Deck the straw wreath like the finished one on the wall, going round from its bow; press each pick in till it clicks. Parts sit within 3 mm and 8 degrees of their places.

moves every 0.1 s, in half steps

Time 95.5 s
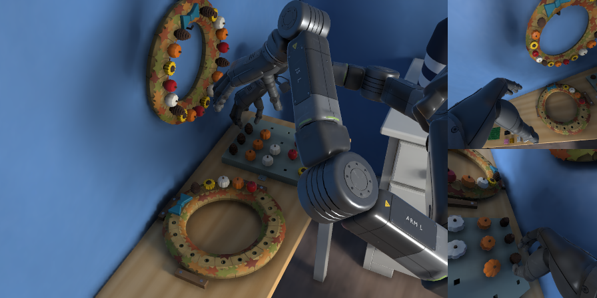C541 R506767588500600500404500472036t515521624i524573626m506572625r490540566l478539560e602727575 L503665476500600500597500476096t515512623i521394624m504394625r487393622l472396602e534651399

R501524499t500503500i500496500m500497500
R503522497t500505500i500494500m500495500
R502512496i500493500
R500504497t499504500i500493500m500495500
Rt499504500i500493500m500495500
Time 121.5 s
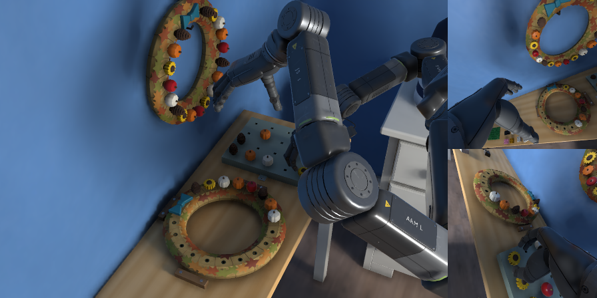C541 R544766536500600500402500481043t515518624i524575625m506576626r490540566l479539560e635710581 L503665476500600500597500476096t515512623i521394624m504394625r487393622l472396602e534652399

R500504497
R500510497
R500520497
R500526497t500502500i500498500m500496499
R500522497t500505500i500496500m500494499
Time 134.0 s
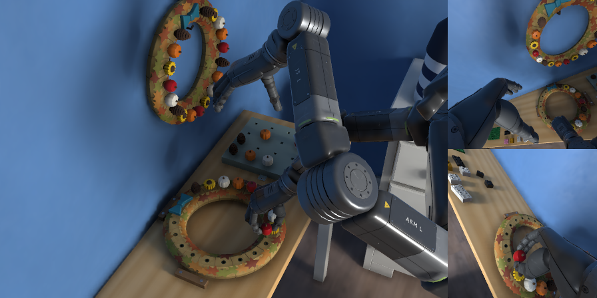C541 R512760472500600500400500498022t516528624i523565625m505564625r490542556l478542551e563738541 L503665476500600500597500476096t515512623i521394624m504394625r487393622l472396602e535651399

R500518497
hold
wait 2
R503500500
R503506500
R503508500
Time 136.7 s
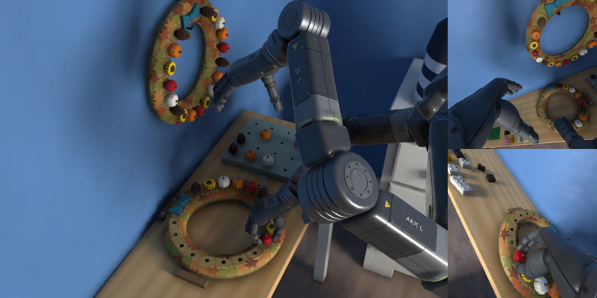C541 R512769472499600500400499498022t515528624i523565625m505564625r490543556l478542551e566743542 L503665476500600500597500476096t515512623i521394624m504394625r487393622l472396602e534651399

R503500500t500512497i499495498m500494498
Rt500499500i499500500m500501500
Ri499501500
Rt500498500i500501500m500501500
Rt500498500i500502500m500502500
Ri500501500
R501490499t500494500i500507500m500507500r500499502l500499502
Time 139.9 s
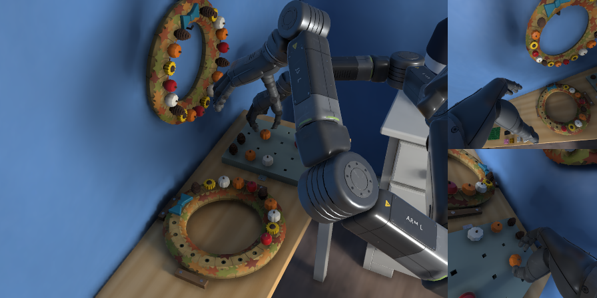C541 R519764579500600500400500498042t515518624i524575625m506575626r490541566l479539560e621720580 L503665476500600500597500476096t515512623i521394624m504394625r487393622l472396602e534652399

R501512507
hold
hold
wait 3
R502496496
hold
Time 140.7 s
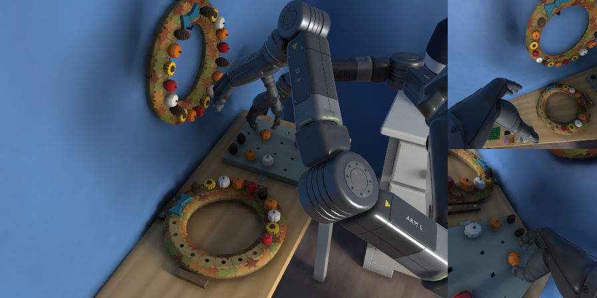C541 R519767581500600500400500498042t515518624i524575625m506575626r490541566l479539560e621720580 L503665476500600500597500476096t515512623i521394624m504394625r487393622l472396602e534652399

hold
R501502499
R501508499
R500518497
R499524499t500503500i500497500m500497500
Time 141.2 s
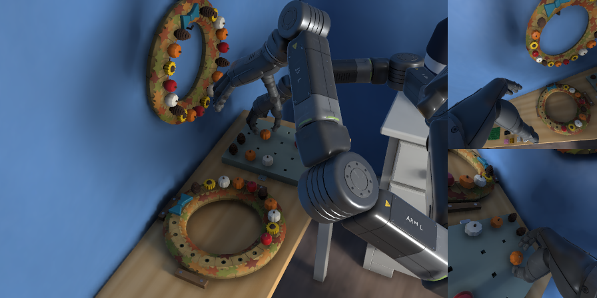C541 R519770581500600500400500498042t515518624i524575625m506575626r490541566l479539560e621721580 L503665476500600500597500476096t515512623i521394624m504394625r487393622l472396602e534652399

R500522500t500505500i500495500m500494500
R501514499i500495500
R503506497t500504500i500495500m500494500
Rt500504500i500495500m500494500
Rt500504500i500495500m500494500
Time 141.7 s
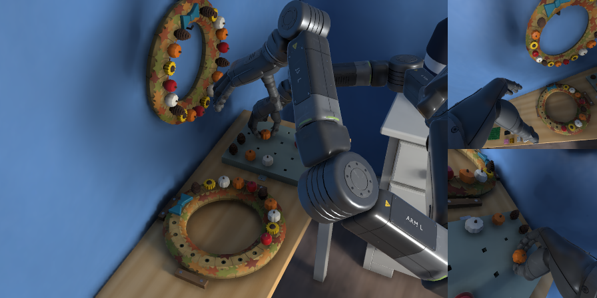C541 R519773581500600500400500498030t515523625i524568626m506568626r490541566l479539560e621722580 L503665476500600500597500476096t515512623i521394624m504394625r487393622l472396602e534652399

R500494497t500499500i500494500m500500499
R500484497t500507498i499497499m500496498
R500470497t501518495i499493497m499492496r500500498l500500498
R500452492t503527492i498491497m499488496r500500497
R500440479t502521495i499492498m499490497l501500497
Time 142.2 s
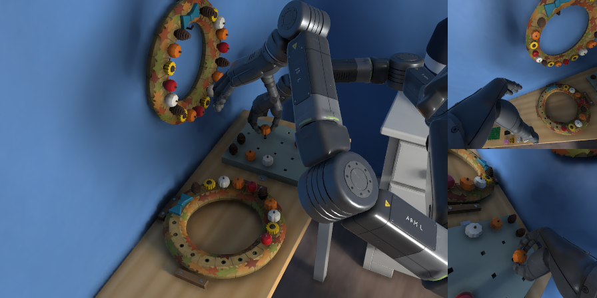C541 R519766580500600500400500498027t515525624i524567625m506567625r490541564l479539558e621721580 L503665476500600500597500476096t515512623i521394624m504394625r487393622l472396602e534652399

R494440452i499491498r500500497e491484502
R490450423t502519495m500489496r500500497l501501497
R487464402
R486476392499500499500t502521494i498489497m500488495r500500497l500500498
R485482390t502524492i498488496m500487494l500500498
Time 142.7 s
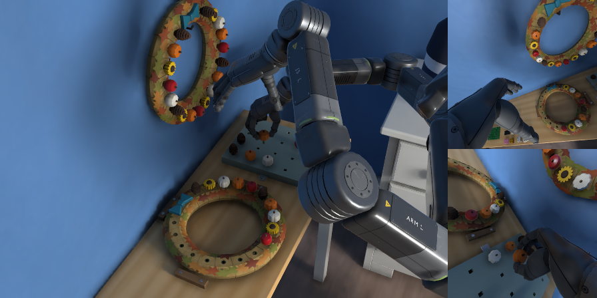C541 R516756558500600500400500498026t515525624i524567625m506566625r491540560l479539554e615720580 L503665476500600500597500476096t515512623i521394624m504394625r487393622l472396602e534651399

R485484390t502527491i498486496m500485494r499500497l500500498
R485484390l500501498
R486486389i498487496r500501498
R488486390l500501499
R485486390e426514472
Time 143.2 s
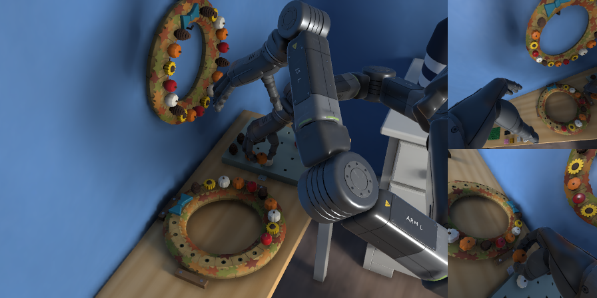C541 R512753529500600500400500498026t515525624i524566625m507566625r490541557l479541552e600726574 L503665476500600500597500476096t515512623i521394624m504394625r487393622l472396602e534651399

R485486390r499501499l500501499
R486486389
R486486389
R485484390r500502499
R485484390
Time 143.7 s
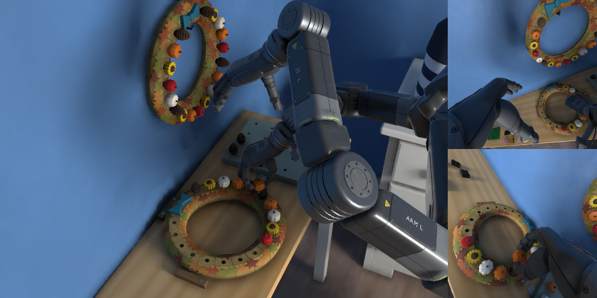C541 R508750500501600500400501498026t515525624i524566625m507566625r490543556l478541551e578729562 L503665476500600500597500476096t515512623i521394624m504394625r487393622l472396602e534651399

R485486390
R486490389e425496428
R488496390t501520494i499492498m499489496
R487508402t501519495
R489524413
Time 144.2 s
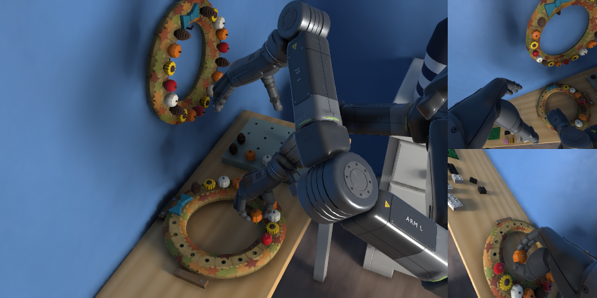C541 R505750472501600500400501498026t515525624i524566625m507567625r490543556l478541551e560730542 L503665476500600500597500476096t515512623i521394624m504394625r487393622l472396602e535651399

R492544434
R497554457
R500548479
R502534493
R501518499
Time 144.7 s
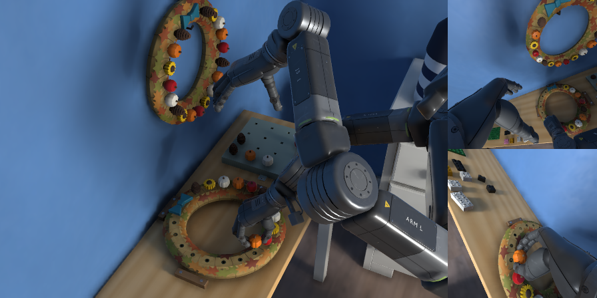C541 R504762464501600500400501498026t515525624i524566625m507566625r490543556l478541551e558736534 L503665476500600500597500476096t515512623i521394624m504394625r487393622l472396602e535651399

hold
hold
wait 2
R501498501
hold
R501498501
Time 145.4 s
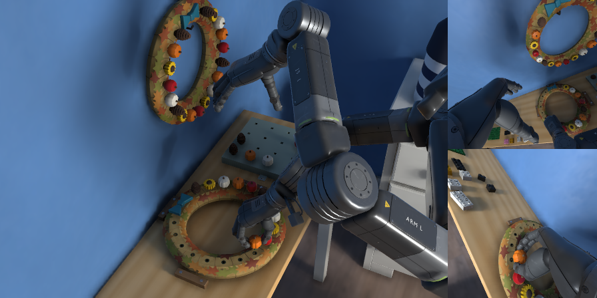C541 R504762464501600500400501498026t515525624i524566625m507566625r490543556l478541551e558736535 L503665476500600500597500476096t515512623i521394624m504394625r487393622l472396602e535651399

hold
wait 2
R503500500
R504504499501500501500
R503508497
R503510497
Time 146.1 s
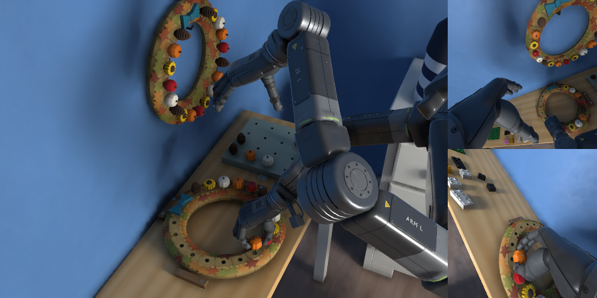C541 R504764464500600500400500498026t515525624i524566625m507566625r490543556l478541551e559737535 L503665476500600500597500476096t515512623i521394624m504394625r487393622l472396602e535651399

R501510499
R501510499
R501510499e500500503
R503510500
R501508501
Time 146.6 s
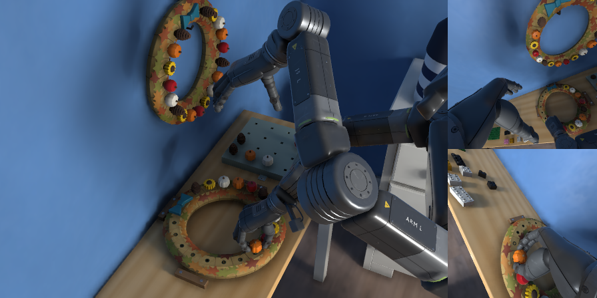C541 R504767464500600500400500498026t515525624i524566625m507566625r490543556l478541551e559738535 L503665476500600500597500476096t515512623i521394624m504394625r487393622l472396602e534651399

R501510499
R501510499
R501510499
R501510499
R503510500
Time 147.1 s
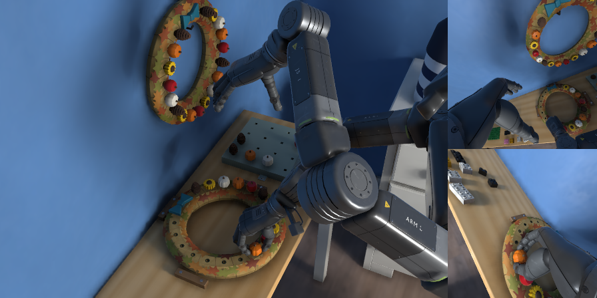C541 R504770464500600500400500498026t515525624i524565625m507566625r490543556l478541551e560740535 L503665476500600500597500476096t515512623i521394624m504394625r487393622l472396602e535651399

R503510500t501521494
R503514500t502524493i499491497m499487495
R503518500t502526491i499489496m499486494
R503522500t502527490
R501498499
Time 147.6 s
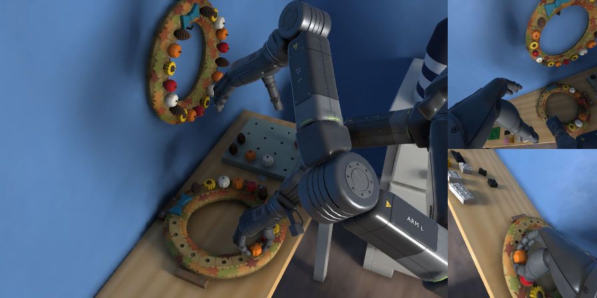C541 R504770464499600500400499498025t515525624i524565624m506566624r490543556l478541551e560740535 L503665476500600500597500476096t515512623i521394624m504394625r487393622l472396602e534651399

Rt503528491i498489497
R501498499500500500500
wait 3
Rt501514497i499494499m500493498
Rt500499500i500499500m500499500
Ri500501500m500501500
Rt500499500i500502500m500501500
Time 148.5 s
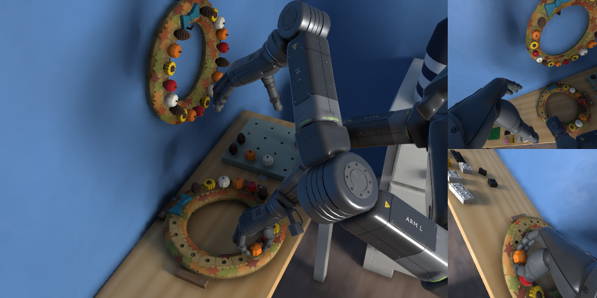C541 R504770464500600500400500498029t515523624i524566625m506568625r490543556l478541551e560740535 L503665476500600500597500476096t515512623i521394624m504394625r487393622l472396602e535651399

Rt500499500i500502500m500502500
Rt500498500i500503500m500503500
Rt500497500m500503500
Rt500498500i500502500r500499501l500500501
R503492500t500496500i500505500m500505500r500498504l500500503
R503480500t500498500i500505500r500499503l500499503
R503468503r500498506l501498505
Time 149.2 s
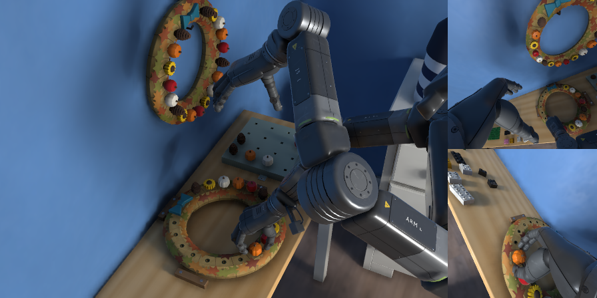C541 R504768464500600500400500498041t514518624i524574625m506575625r490542559l478541554e560740535 L503665476500600500597500476096t515512623i521394624m504394625r487393622l472396602e535651399

R508460509i500502500r500499504l500499503
R517460528r500500504l500500503
R531468553500498500500r500500503l500500502
R544480573500496500500
R552490585501494499500r500500502l501500501e562490584
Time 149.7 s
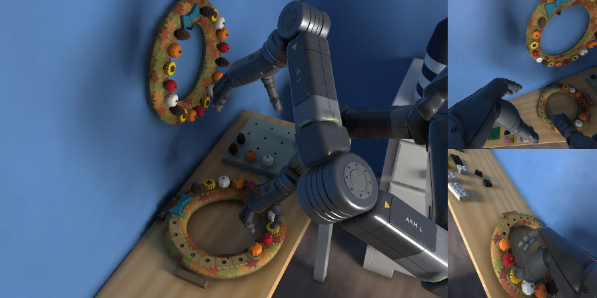C541 R511760477499600500400499496042t514518624i524575625m506575625r490541565l478540558e564737545 L503665476500600500597500476096t515512623i521394624m504394625r487393622l472396602e534651399

R553496592501494499500r500500502l501500501e576486588
R553498592500496500500e586488584
R555502591499496499500r500499501e595488579
R555502591500494500500l500499501e602480575
R553500589500494500500e608470567
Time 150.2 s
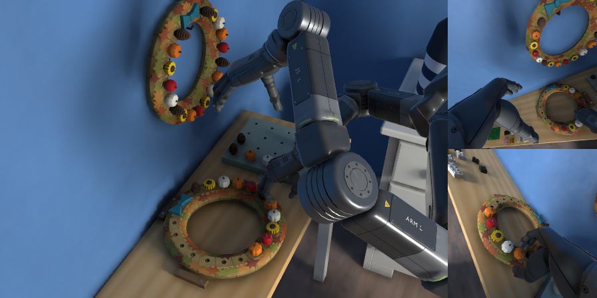C541 R525761502499600500400499491042t514518624i524575625m506575625r490540566l479539559e588733567 L503665476500600500597500476096t515512623i521394624m504394625r487393622l472396602e534652399

R553500589501496499500
R553500589501496499500
R555502588500494500500
R553502589
R555502591499496499500
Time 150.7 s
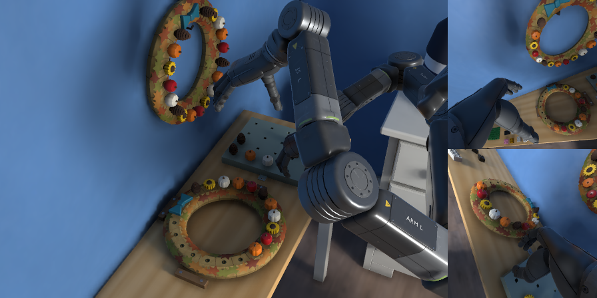C541 R538761526499600500401499487042t514518624i524575625m506575625r490540566l479539560e620720580 L503665476500600500597500476096t515512623i521394624m504394625r487393622l472396602e534652399

R555502591500494497500
R553500589
R552500591500496500500
R553504589500496500500
R548506583500496500500
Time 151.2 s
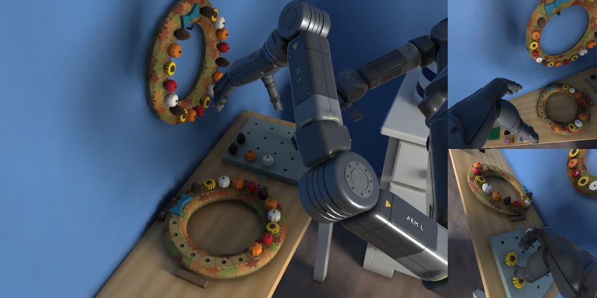C541 R552763551500600500401500483042t514518624i524575625m506575625r490540566l479539560e646697579 L503665476500600500597500476096t515512623i521394624m504394625r487393622l472396602e534652399

R543510572500496500500e546456480
R530514551
R516516526
R507514507
R503506500
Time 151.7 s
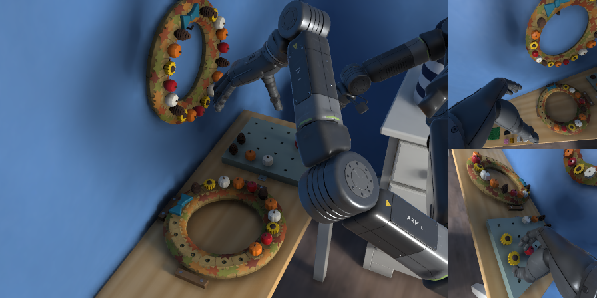C541 R557766561500600500402500481042t514518624i524575625m506575625r490540566l479539560e653691576 L503665476500600500597500476096t515512623i521394624m504394625r487393622l472396602e534651399

hold
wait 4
R499498496
hold
hold
hold
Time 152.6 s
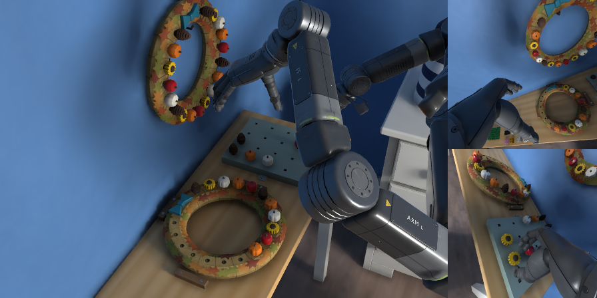C541 R557767560500600500402500481042t514518624i524575625m506575625r490540566l479539560e653691576 L503665476500600500597500476096t515512623i521394624m504394625r487393622l472396602e534651399

R500502497
R500510497
R500520497
R500524497501498501500t501502500i500498500m500497500
R500522497t501505500i500496500m500495500
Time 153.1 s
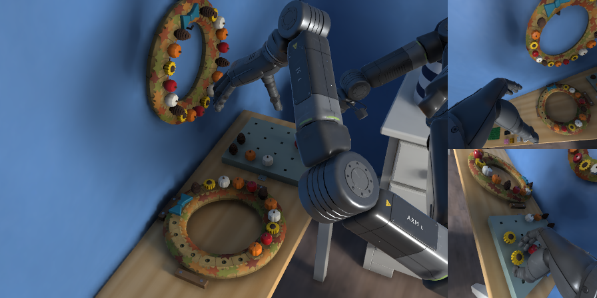C541 R557771560500600500402500481040t515519624i524574625m506574625r490540566l479539560e651692577 L503665476500600500597500476096t515512623i521394624m504394625r487393622l472396602e534651399

R500514497i500496500
Rt500504500i500496500m500495500
R501500499t500503500i500496500m500495500
Rt500503500i500496500m500495500
R501496499t500501500i500496500m501500500
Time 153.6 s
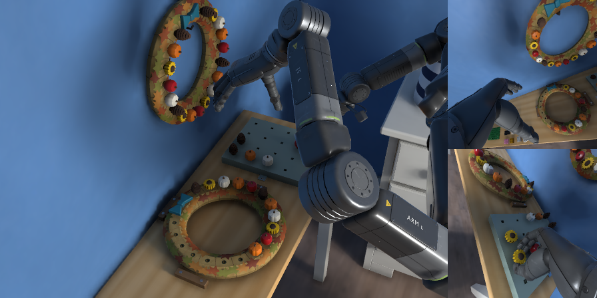C541 R557773560500600500402500481029t515523624i524568625m506568626r490540566l479539560e651693577 L503665476500600500597500476096t515512623i521394624m504394625r487393622l472396602e534651399

R500484497t500499500i500496500m500501500
R500470497i500498500
R498454491500502500500t501511498i499496499m500494498r500500499l500500499
R491444481500504500500t502521495i499493498m500490497r500500497l501500497
R477444459500508500500t501515497i499496499m500493498
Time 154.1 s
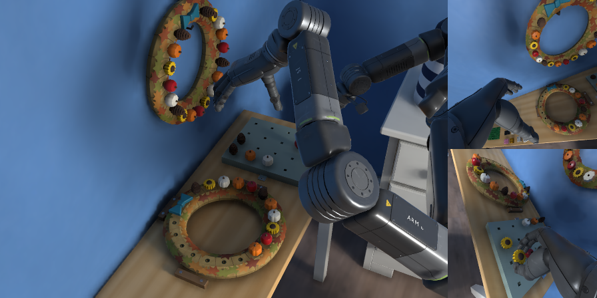C541 R556763558500600500402500483026t516525624i524566625m506567625r490540565l479539558e652691576 L503665476500600500597500476096t515512623i521394624m504394625r487393622l472396602e534651399

R461454436500512500500t501515496i499494498m499492497r500500497l501501497
R448466418500514500500t501517496i499492498m499491497r500500497l501501497
R442478412500516500500t501520494i499490497m500489496r500500497
R440484409500516500500t501523493i498489497m500488496r500500497l500500498
R441486408500516500500t502526491i498488496m500487495r500500497l500500498
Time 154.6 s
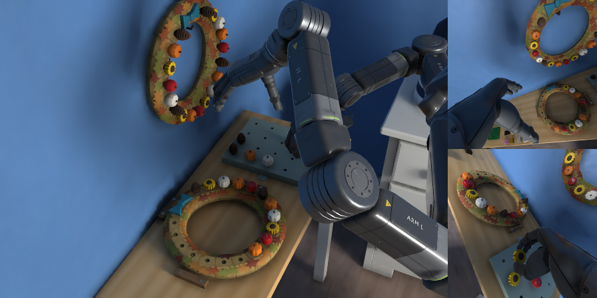C541 R542756536500600500400500496026t516526624i524566625m506567625r490540560l479540554e635708581 L503665476500600500597500476096t515512623i521394624m504394625r487393622l472396602e534651399

R443488406500516500500t502527491l500500498
R441488405500516500500t502526491i498487496r500501497l500501498e354578478
R443488406500514500500
R443488406501514501500
R443488406501516501500
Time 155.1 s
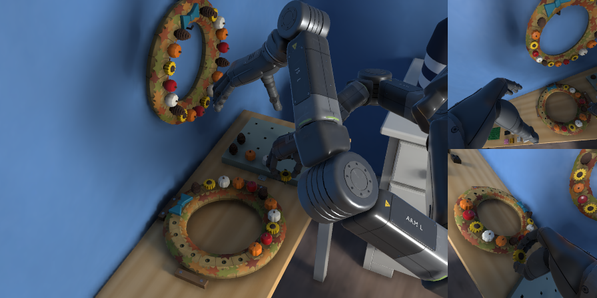C541 R526754511499600500400500510025t516526624i524566625m506567625r491541557l479541552e597728573 L503665476500600500597500476096t515512623i521394624m504394625r487393622l472396602e534651399

R444488405501516499500r499501499l500501499
R444488405501514499500
R443490406500514500500
R443490406500516500500r500502499e403498413
R443488406500516500500e411476416
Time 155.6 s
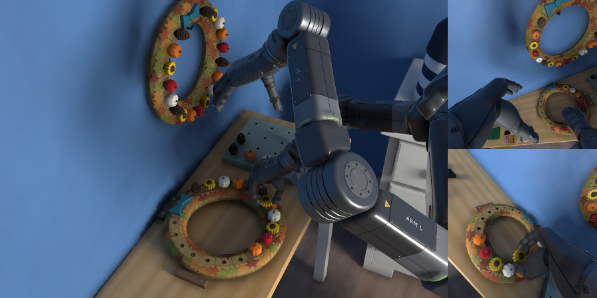C541 R511752487501600500403501524025t516526624i524566625m506567625r490542556l478542551e567732551 L503665476500600500597500476096t515512623i521394624m504394625r487393622l472396602e535651399

R443488406501514501500e421460418
R443492406500514503500e429450418
R447504411500514503500e441450422
R452518419499514501500e453450427
R462534437500512500500e468466440
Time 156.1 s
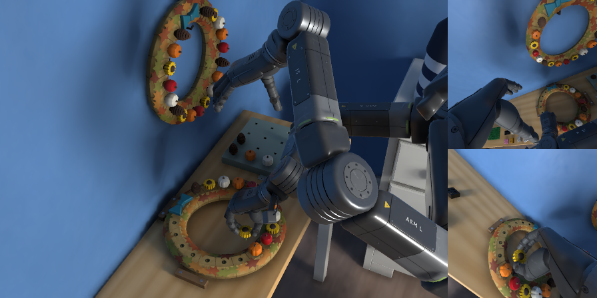C541 R497753464500600500407500537025t516526624i524566625m506567625r490543556l478542551e549719529 L503665476500600500597500476096t515512623i521394624m504394625r487393622l472396602e535651399

R474546459500510500500e483494454
R488546478499506501500
R496532493
R501516499
hold
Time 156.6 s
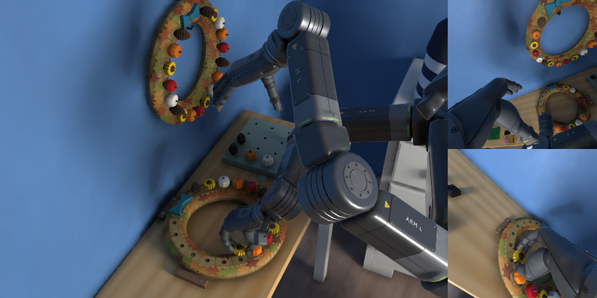C541 R495762459500600500408500540025t516526624i524566625m506567625r490543556l478542551e548721522 L503665476500600500597500476096t515512623i521394624m504394625r487393622l472396602e535651399

hold
hold
R501498501500502500500
hold
hold
R501502501
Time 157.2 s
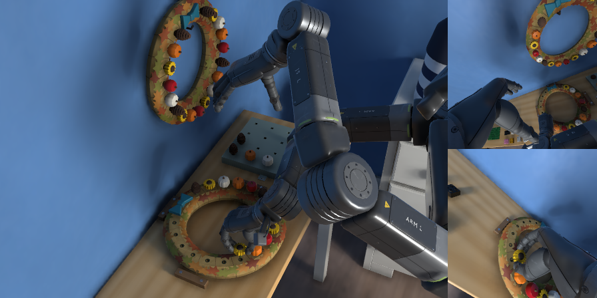C541 R495762459500600500409500541025t516526624i524566625m506567625r490543556l478542551e548721522 L503665476500600500597500476096t515512623i521394624m504394625r487393622l472396602e535651399

R501508501
R501510501
R503510500
R503510500
R501510499
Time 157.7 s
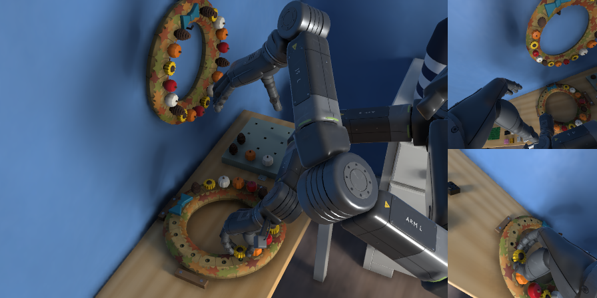C541 R495765460500600500409500541025t516526624i524566625m506567625r490543556l478542551e548722522 L503665476500600500597500476096t515512623i521394624m504394625r487393622l472396602e535651399

R500510500
R503508500t501526491m500486494
R503508500
R501508499
R500510500
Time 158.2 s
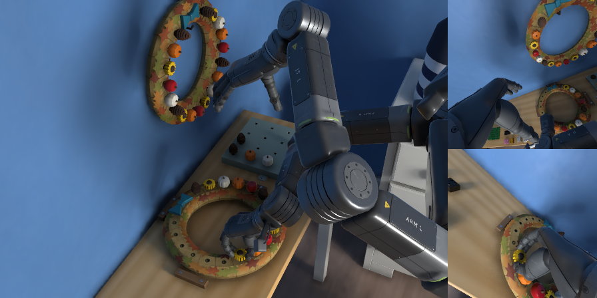C541 R495768460500600500409500541025t515526624i524566625m507567625r490543556l478542551e548724522 L503665476500600500597500476096t515512623i521394624m504394625r487393622l472396602e535651399

R501510499
R503510500
R503512500
R503516500
R501518499
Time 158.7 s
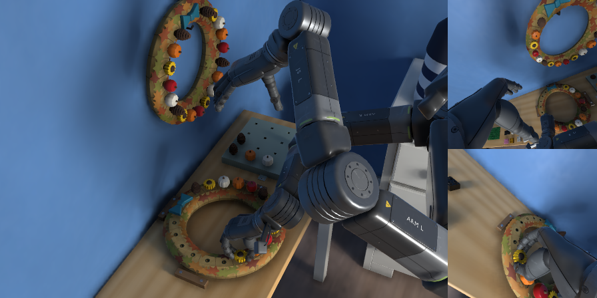C541 R494770460499600500409499541025t515526624i524565625m507566624r490543556l478542551e549725522 L503665476500600500597500476096t515512623i521394624m504394625r487393622l472396602e534651399

R500498500
hold
hold
hold
hold
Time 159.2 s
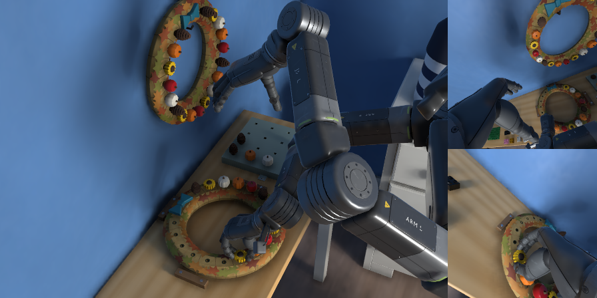C541 R494770460500600500409500541025t515525624i524565625m507566624r490543556l478542551e549725522 L503665476500600500597500476096t515512623i521394624m504394625r487393622l472396602e534651399

hold
Rt502518495i499493498m499492497
R503500500t500504499i500498499m500498499
Rt500499500i500501500m500501500
Rt500499500i500501500m501501500
Rt500498500i500502500m500502500
Rt500498500i500502500m500502500
R501494499t500496500i500505500m500504500
R501482499t500495500i500507500m500506500r500499502l500499501
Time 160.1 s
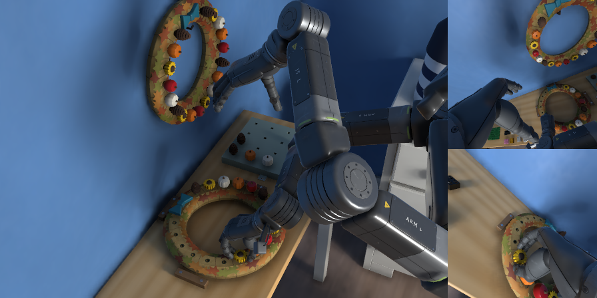C541 R494770460500600500409500541033t514521624i524569625m507570625r490543556l478542551e549725522 L503665476500600500597500476096t515512623i521394624m504394625r487393622l472396602e535651399

R503470503t500497500r500498506l500498505
R504466513r500498505l500498504
R504466531t501502500i499500500m500500501r500499508l501498507
R504472561t501510499i499496500m500496500r500499504l501499504
R507482588t501502500i500498500m500498500r500500504l501500504e530486575
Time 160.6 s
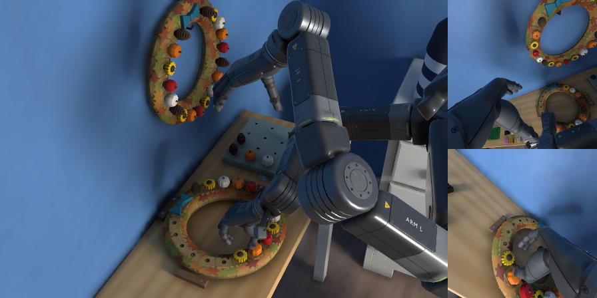C541 R495762466500600500409500541038t515521624i523573625m507574625r490540564l479539558e550722528 L503665476500600500597500476096t515512623i521394624m504394625r487393622l472396602e535651399

R509490602t501508499i500497500m500496499r500500501l500501501
R510492610t500497501i500501501m500501501r500500501l500500501
R508496611m500501501
R508496611e558492580
R508496608e560488573
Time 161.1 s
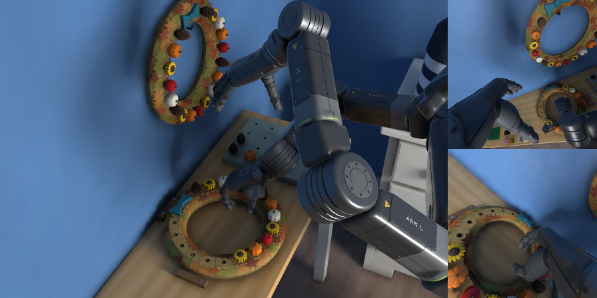C541 R496761495500600500409500541036t515522624i523573626m507573626r490540566l479539560e563720551 L503665476500600500597500476096t515512623i521394624m504394625r487393622l472396602e534651399

R508494608e563488567
R508496608e565492560
R508496608e565492555
R508496608e564490547
R507494609e563488543
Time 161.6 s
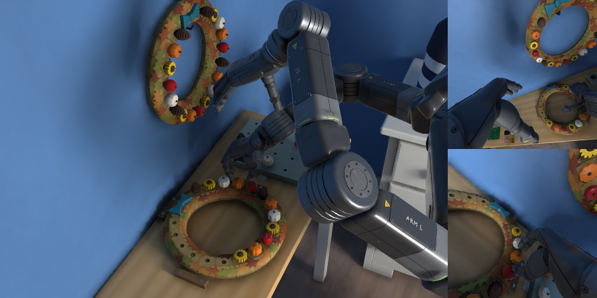C541 R497760524500600500409500541036t515521625i523573626m507573626r490540566l479539560e580717567 L503665476500600500597500476096t515512623i521394624m504394625r487393622l472396602e534651399

R508494608
R508494608
R508494608
R507496607
R507500607
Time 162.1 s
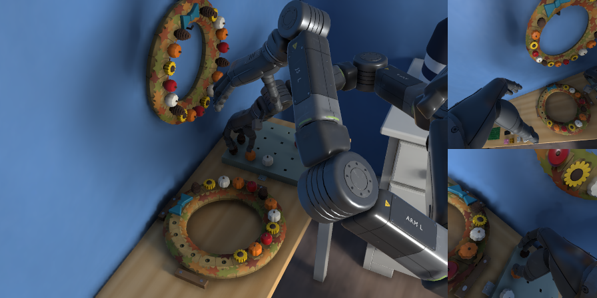C541 R499760554500600500409500541037t515521625i523573626m507573626r490540566l479539560e594715575 L503665476500600500597500476096t515512623i521394624m504394625r487393622l472396602e534651399

R507504604e533490513
R506512591
R506518570
R506524540
R503520516
